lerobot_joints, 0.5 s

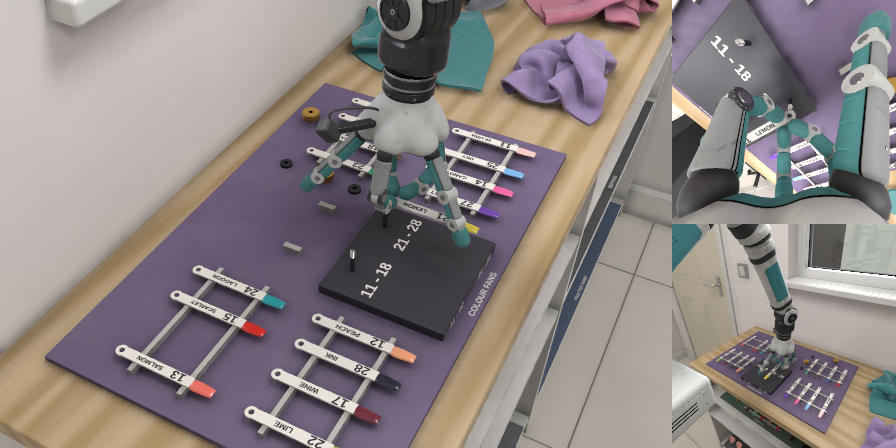R joints 9 44 111 16 26 72, 538 -43 67, 1 12 -99, -8 -99 -12, 11, tips 0 -13 133, 104 -33 137, 7 11 132, -9 12 132, -101 -33 139. Torso joints 753. Base. Camera 301 686 713, 30 -68 -67, -92 -40 1
{"j1.pos": 8.8, "j2.pos": 44.0, "j3.pos": 111.0, "j4.pos": 15.8, "j5.pos": 26.4, "j6.pos": 71.7, "grip.pos": 7, "thumb_x.pos": 0.0, "thumb_y.pos": -13.0, "thumb_z.pos": 133.2, "index_x.pos": 103.8, "index_y.pos": -33.5, "index_z.pos": 137.2, "middle_x.pos": 7.2, "middle_y.pos": 10.6, "middle_z.pos": 132.4, "ring_x.pos": -8.6, "ring_y.pos": 11.9, "ring_z.pos": 131.5, "little_x.pos": -101.2, "little_y.pos": -32.8, "little_z.pos": 138.9, "t1.pos": 753.0, "forward.pos": 0.0, "left.pos": 0.0, "turn_left.pos": 0.0}

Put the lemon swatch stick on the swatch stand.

{"j1.pos": 10.9, "j2.pos": 45.3, "j3.pos": 109.7, "j4.pos": 23.0, "j5.pos": 29.0, "j6.pos": 63.3, "grip.pos": 0, "thumb_x.pos": 0.0, "thumb_y.pos": -9.7, "thumb_z.pos": 130.7, "index_x.pos": 104.0, "index_y.pos": -33.6, "index_z.pos": 137.2, "middle_x.pos": 7.6, "middle_y.pos": 8.8, "middle_z.pos": 131.4, "ring_x.pos": -8.5, "ring_y.pos": 9.2, "ring_z.pos": 130.0, "little_x.pos": -100.9, "little_y.pos": -32.7, "little_z.pos": 139.1, "t1.pos": 753.0, "forward.pos": 0.0, "left.pos": 0.0, "turn_left.pos": 0.0}
